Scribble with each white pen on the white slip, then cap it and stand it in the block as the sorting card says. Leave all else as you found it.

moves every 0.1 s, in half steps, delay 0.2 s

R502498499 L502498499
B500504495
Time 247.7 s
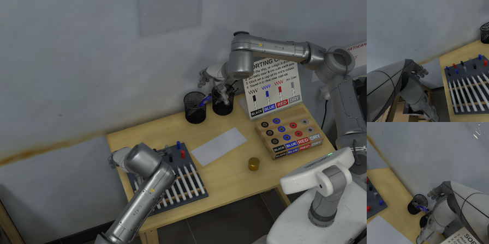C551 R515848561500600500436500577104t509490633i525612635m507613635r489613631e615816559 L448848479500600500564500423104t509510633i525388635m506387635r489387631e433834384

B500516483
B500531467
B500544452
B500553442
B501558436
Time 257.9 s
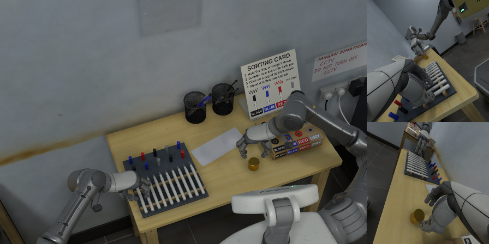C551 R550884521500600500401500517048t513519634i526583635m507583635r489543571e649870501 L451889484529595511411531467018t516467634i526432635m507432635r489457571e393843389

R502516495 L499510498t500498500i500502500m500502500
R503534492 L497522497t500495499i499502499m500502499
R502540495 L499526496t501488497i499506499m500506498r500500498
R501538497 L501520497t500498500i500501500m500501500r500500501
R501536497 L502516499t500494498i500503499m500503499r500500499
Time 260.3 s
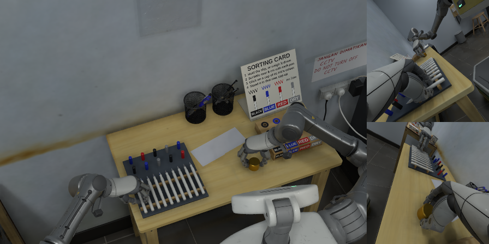C551 R550897520500600500401500517034t514524634i526574635m507574635r489543571e651878497 L450896484529595511411531467004t517456633i526436636m507435634r489457568e393847389

R498460505t503530490i498484495r500500497 L511456506496498500500t502474488r500499497e499476518
R489458530t503530490r500500497 L541446527487492494500t502473487r500499497
R478470558t503530490r500501497 L573448548476486488500t502473487r500499497
R470484581t503530490r500501497 L598456566470482484500t502473487
R467492589t503530490r500501497 L606460576467480483500t502473487r500499498
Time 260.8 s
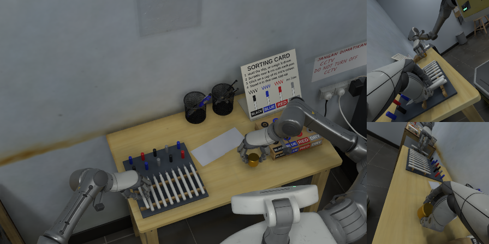C551 R549891522500600500401500517032t515526634i526574635m506574635r489543566e649875500 L454889486530595507412531463004t517457634i525436636m507436635r489456563e393844393

R467496589t503530490r500501497 L611460578465480484500t502473487e531502619
R466498587t502530490 L609460579465480484500t502473487r500498499
R469502579t502530490r500501499 L608462581465478484500t502473487
R473506567t502530490r500501499 L605468585465478484500t502473487
R484516541t502530490 L596478582467478483500t502473487e558498602
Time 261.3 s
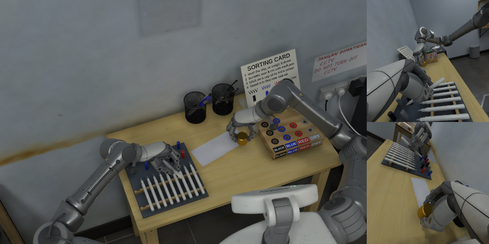C551 R540889546500600499401501517032t515526634i526574635m506574635r489545561e635872509 L481878505544588484424527440004t517457633i525436636m507436635r489454561e400845422

R494522517t502530490m500485495 L584492574467478483500t501473487
R499524503t502530490 L557514557472480485500t501473487
R499520498503500501500t502530490 L532530537480484489500t501473487
R499512498t502530490 L510524515489490494500t501473487
Rt502530490 L501510504t501473487
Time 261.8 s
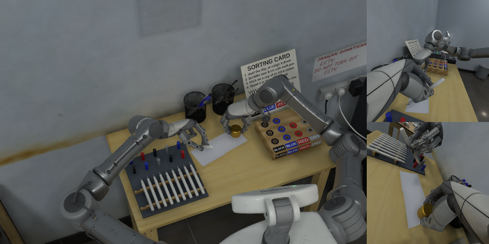C551 R537895556500600500401500517032t515526634i526574635m506574635r489546560e628872511 L505875525560573467440514421004t517457633i525436636m507436635r489453560e414846447

Rt502530490 Lt501473487
Rt502530490 Lt501473487
Rt502530490 Lt505474488m499511494r500503502
Rt502530490
Rt502530490 Lr500503502
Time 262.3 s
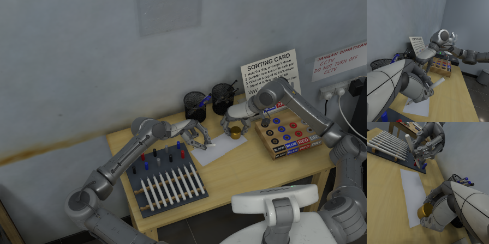C551 R537897556500600500401500517032t515526634i526574635m506574635r489546560e629874510 L506878527564570467444512418004t517457633i525436636m507436635r489453560e415848448

Rt502530490 Lm500511495r500503502
Rt502530490 Lr500503502
Rt502530490 Lr500503502
Rt502530490
Rt502530490
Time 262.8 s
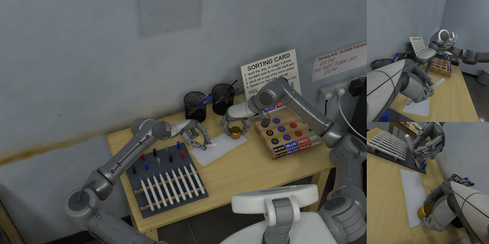C551 R537897556500600500401500517032t515526634i526574635m506574635r489546560e629874511 L506878527564570467444512418004t517457633i525436636m507436634r489459564e415848448

Rt502530490
Rt502530490
Rt502530490
Rt502530490
Rt502530490
R499498498t501523494i498488497m500489496
Rt500508498i499496499m500496499
Rt500499500i500501500m500501500
hold
Ri500501500m500501500
Rt500500499i500501500m500501500
Rt500498500i500503500m500503500
Rt499495500i500506500m500506500r500499503
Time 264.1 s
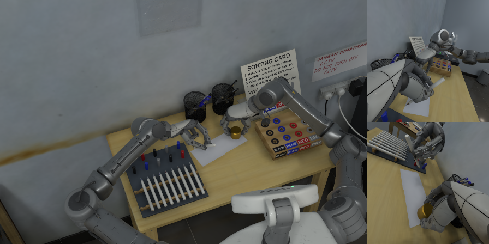C551 R537897556500600500401500517036t514523634i526575635m507576635r489546560e629874511 L506878527564570467444512418004t517457633i525436636m507436634r489460565e415848448

Rt499494500i500506500m500506500r500498506
Rt499497500r500498508
R501498497r500498507
Rt500501500r500499505
R501494497r500500503
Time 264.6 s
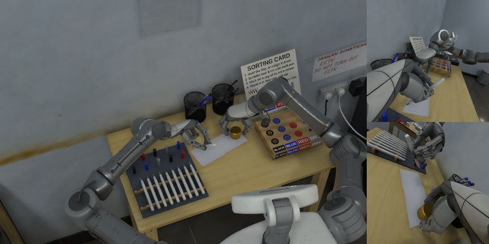C551 R537897556500600500401500517048t513518634i526582635m507582635r489544567e629874511 L506878527564570467444512418004t517457633i525436636m507436634r489460565e415848448

R499474498
R499450498
R501432497
R508422499500498500500 L502498499
R525418503500496500500 L519500510
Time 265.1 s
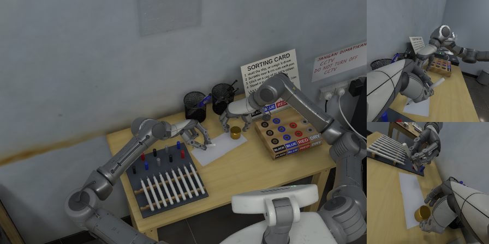C551 R537890556500600500401500517048t513519634i526582635m507583635r489544571e629871512 L506878527564570467444512418004t517457633i525436636m507436634r489460565e415848448

R543420506500492500500 L541504522
R563426511500488500500 L559506534
R575430515500486500500 L570508541e556502553
R580436515499486498500e520466501 L574508544e564500556
R575440515499486498500 L574508544e563504550
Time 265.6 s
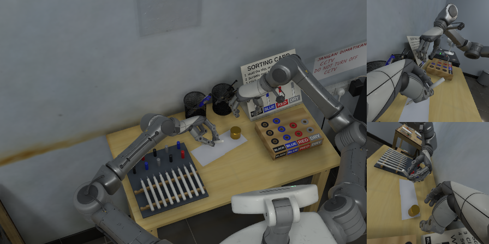C551 R547870558499600501401499510048t513519634i526582635m507583635r489544571e632860514 L516879533564569466444512418004t517457633i525436636m507436634r489460565e421849454

R561450512499488498500 L565508538502498499500e558508541
R544462508500490500500 L551508529
R522480502 L528512515
R506492500 L508516503
L498518494
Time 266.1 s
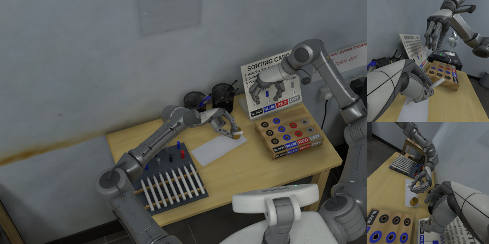C551 R564857562499600501400499499048t513519634i526582635m507583635r489544571e638852514 L532882543564569466444512418004t517457633i525436636m507436634r489460565e436850466

L497518488
L495510483
L491502482
L486500486
R499498496 L481500490
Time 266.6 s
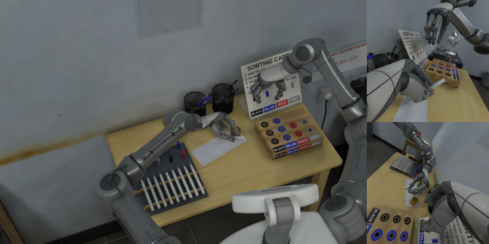C551 R564857562499600500400499499048t513519634i526582635m507583635r489544571e638851514 L532886542564570467444512418004t517457634i525436636m507436634r489460565e436853466

L478498494
L480498493
L483498490
L487498484
L488498481
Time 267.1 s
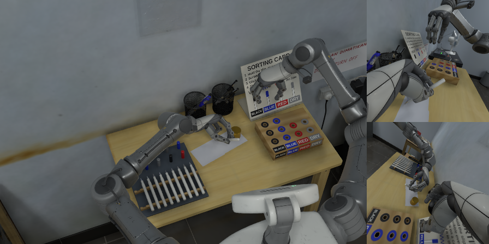C551 R564857562499600500400499499048t513519634i526582635m507583635r489544571e638852514 L527887540564570467444513418004t517457634i525436636m507436634r489460565e432853463

L488500481
L485500484
L481498490e491496493
L480498493
L481498495
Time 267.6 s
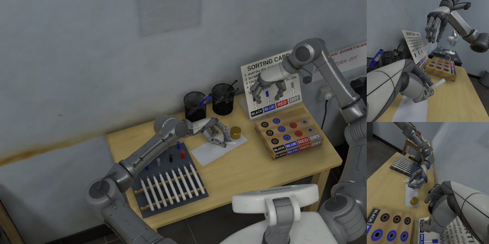C551 R564857562499600500400499499048t513519634i526582635m507583635r489544571e638852514 L524887536564570467444512418004t517457634i525436636m507436634r489460565e428853460

L483498490
L485498484
L487500479
L488498481
L486498486
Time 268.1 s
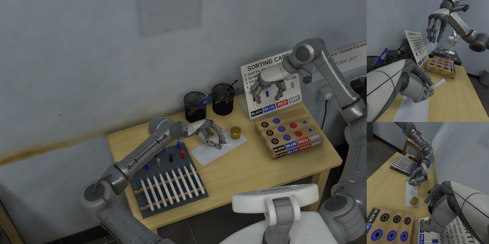C551 R564857562499600500400499499048t513519634i526582635m507583635r489544571e638851514 L520887534564570467444512418004t517457634i525436636m507436634r489460565e425853457

L483498490
L480500493
L478500494
L481500490
L488496486
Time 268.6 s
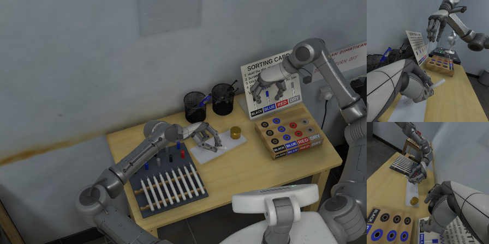C551 R564857562499600500400499499048t513519634i526582635m507583635r489544571e638851514 L515887531564570467444512418004t517457634i525436636m507436634r489460565e422853454

L488490487
L487482490
L495470487
L504460479
L512460476
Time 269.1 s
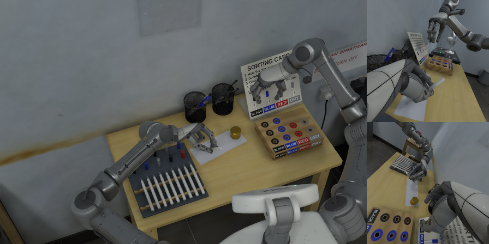C551 R564857562499600500400499499048t513519634i526582635m507583635r489544571e638851514 L512885529564570467444512418004t517457634i525436636m507436634r489460565e419852451

L514468475e492476497
L510480481
L504490490
hold
L501498497
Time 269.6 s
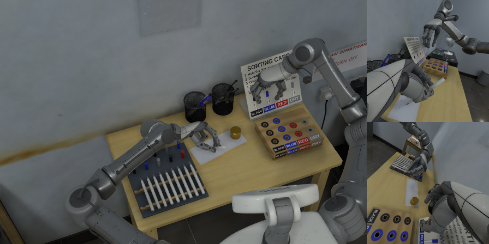C551 R564857562499600500400499499048t513519634i526582635m507583635r489544571e638851514 L515877524564570467444512418004t517457634i525436636m507436634r489460565e416846449

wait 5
R499496496 L497498497
hold
hold
hold
Rt500503500i500496500m500496500 L509494494512506504500
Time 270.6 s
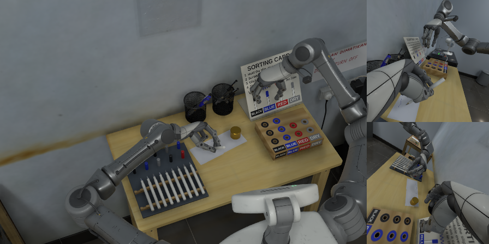C551 R564857562499600500400500499048t513519634i526582635m507583635r489544571e638851514 L514877524564569467444512418004t517457634i525436636m507436634r489460565e416846449

Rt501507500i500493500m500493500 L516490491526512507500
Rt502509500i500495500m500490500 L528486489541518511500
Rt501504500i500495500m500495500 L533484485551524514500
Rt500503500i500495500m500496500 L538482482558530515500e508500510
R494500496t500502500 L540482482563532518500e508500510
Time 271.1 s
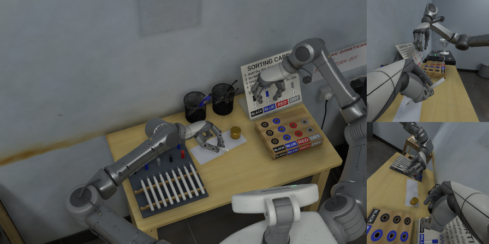C551 R564857562500600500400500499033t515526634i526576635m507574635r489544571e638851514 L519875523556580477435526428004t517457634i525436636m507436634r489460565e416846450

R475504491500498500500t500503500 L542484481565532517500e512500513
R449510486500494500500i499498500m500498500 L541488479565532517500e511504511
R418518479499492498500t501510498i499494499m500494498r500500498 L539496480565532517500e510510509
R395522475499490498500t500501500i499500500m501500500r500500501 L539504480565532517500e510512509
R380526471500488500500i500502500m500502500r500500501 L539510480565534517500
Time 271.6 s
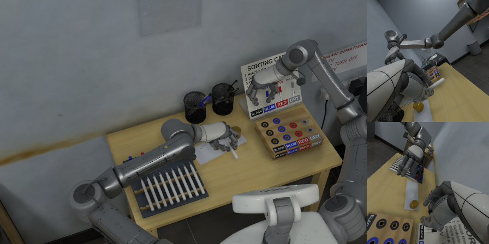C551 R557859560500600500400500497026t515529634i526571635m507571635r489544571e635852515 L529872520540590514414543472004t517457634i525436636m507436634r489460565e418845452

R375528468501486502500 L539514480565534517500
R374528467501486502500 L539520480564532515500
R373528467501488502500 L537520481564532515500
R370528466501488502500 L537522481565532517500
R371528468501486502500e395508501 L536522481565532517500
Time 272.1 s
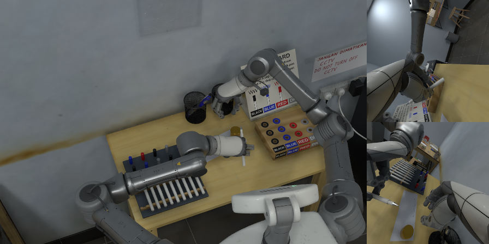C551 R525866552500600499401500485026t515530634i525572635m507572635r489544572e614855520 L539876517537575554407529523004t517457634i525436636m507436634r489460565e422850454

R373530467501486502500e388508495 L536522481565532517500
R375532468503488501500e390504490 L534524484561530517500
R389538471503490501500 L530530488551526514500
R410544476501490502500 L524538490539520510500
R449546486 L513540495521510504500
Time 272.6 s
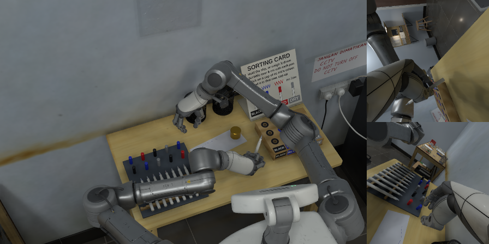C551 R491875544501600499404501473026t515530634i525572635m507572635r489544572e586856520 L549881515547543577417491555004t517457634i525436636m507436634r489460565e425858456

R483544494 L505538496507504501500
R502530499 L501524497
R504512500 L501510497
R502502499
hold
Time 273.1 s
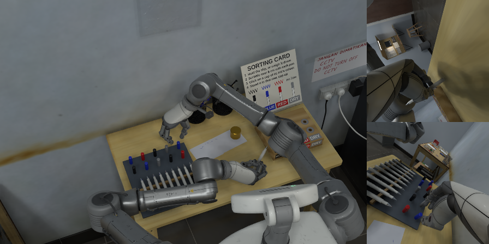C551 R482885542500600499405500470026t515530634i525572635m507572635r489544572e576860517 L551889514551534579422480559004t517457634i525436636m507436634r489460565e427864455

hold
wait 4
R504498499 L502500499
hold
L504498499
hold
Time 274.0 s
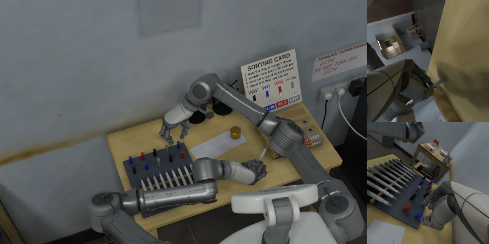C551 R482886542500600499405500470026t515530634i525572635m507572635r489544572e577860517 L551889514551534579422480559004t517457634i525436636m507436634r489460565e427864455

L501498497
R501500497t500501500i500499500m500499500
R507508497502502499500t501504500i500496500m500495500
R511518496
R509524496500502500500i500495500m500495500
R503524497t500503500i500495500m500495500
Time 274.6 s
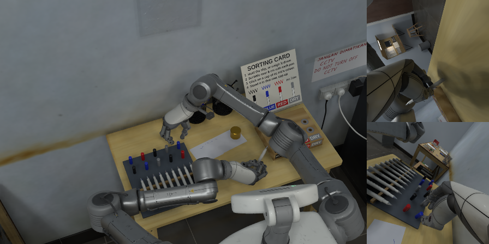C551 R482886542500600500404500471023t515531634i525571635m507571635r489544572e577861518 L551889514551534579422480559004t517457634i525436636m507436634r489460565e428864455

R501518497i500495500m500495500
R501510497t500503500i500495500m500495500
Rt500503500i500495500m500495500
R499500498t500503500i500495500m500495500
Rt500503501i500495500m500495500
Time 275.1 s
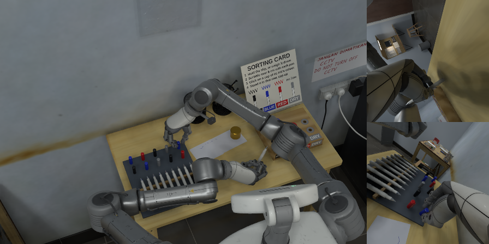C551 R483892542500600500404500471011t516536634i525563635m507562635r489544572e579864517 L551889514551534579422480559004t517457634i525436636m507436634r489460565e428864455

R502496499t500501499i500498499m500499499
R502478499t501508497i499497498m500498498r500500498
R504458499t501514495i498495497m500495497r500500497
R518440497501500502500t501515495i498493497m500494497r500500497
R538432498498502505500t501513496r500500497
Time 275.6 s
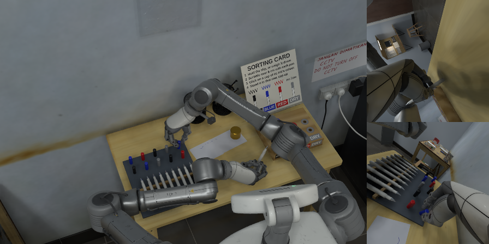C551 R483891542500600500404500471006t516537634i526559635m507559635r489544571e579864517 L551889514551534579422480559004t517457634i525436636m507436634r489460565e428864455

R573432499495504509500t501512496i499491497m499494497r500500497
R603438499494504511500t500512496r500500497e585512507
R621440501492504512500t500512496r500500497e598516502
R625440499490504513500t500512496r500501497e598512497
R624440497490504513500t500512496r500501497e594510492
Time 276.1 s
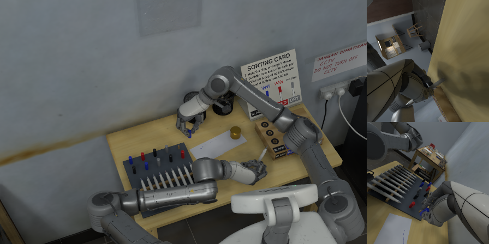C551 R497874542494600498404494474001t517540633i526558635m506557634r489544566e592861520 L551889514551534579422480559004t517457634i525436636m507436634r489460565e428864455

R625440495492504512500t500512496r500501497
R626448486489504511500t500512496m500495498
R625456473488504513500t500512496r500501498
R624472454488504513500t500512496
R618486440490504513500t500512496r500502499e599542447
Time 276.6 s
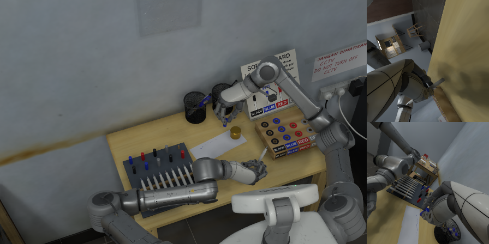C551 R529859541482598492404481479001t517540633i526558635m506557634r489545562e619864517 L551889514551534579422480559004t517457634i525436636m507436634r489460565e427864455

R602500433491504510500t500512496e586546441
R585508438492502507500t500512496
R560512450493500505500t500512496
R540512465t500512496
R521508478t500512496
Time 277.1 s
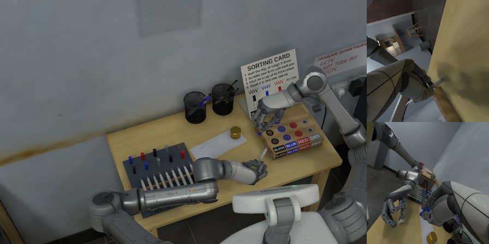C551 R558856526470594486406468485001t517541633i526558635m506557635r489547560e645873503 L552889514551534579422480559004t517457634i525436636m507436634r489460565e427864455

R508504488t500512496
R502500495t500512496
Rt500512496
Rt500512496
Rt500512496i497492497
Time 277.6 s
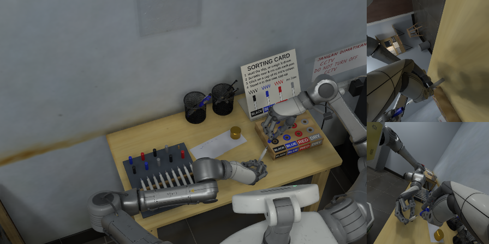C551 R564858521469594484407467485001t517541633i526558635m506557635r489547560e650876498 L551889514551534579422480559004t517457634i525436636m507436634r489460565e427864455

Rt500512496
Rt500512496
Rt499512496
Rt499512496
Rt499512496
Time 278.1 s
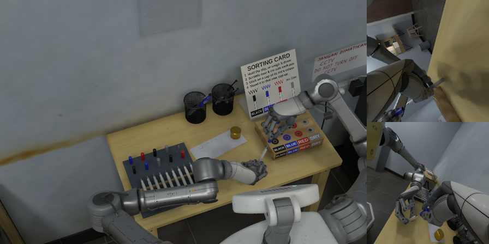C551 R564858521470594484407467485001t517541633i525559635m506557635r489547560e650876498 L552889514551534579422480559004t517457634i525436636m507436634r489460565e427864455

Rt499512496
R497498497t499512496
Rt499512496
Rt499512496
R499498496t499512496
Rt499512496
Rt499512496
R500504496499500503500t499512496
R503512492496500510500t498512496
R503520490496500510500t498512496
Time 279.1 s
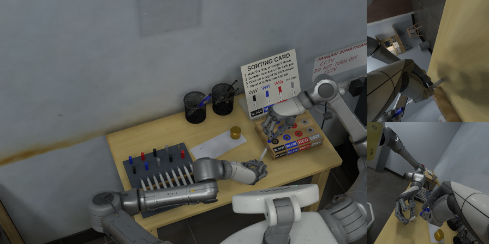C551 R563858521469594484407467485001t517540633i525559635m506557635r489547560e650876498 L552889514551534579422480559004t517457634i525436636m507436634r489460565e428864455

R496522491498500505500t498512496
R490524491t498512496
R488524492t498512496
R489522494t498512496e491522493
R491518495t498512496
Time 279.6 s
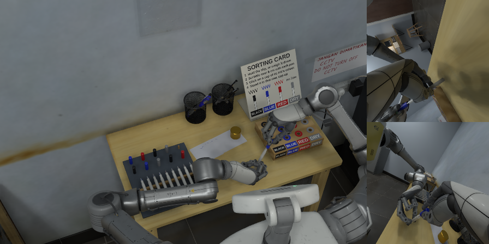C551 R563864519464592482409462486001t517540633i525559635m506557635r489547560e651882494 L551889514551534579422480559004t517457634i525436636m507436634r489460565e427864455

R494512496t498512496 L499498498
Rt498512496
R499500496t498512496m500496498
Rt498512496
Rt497512496
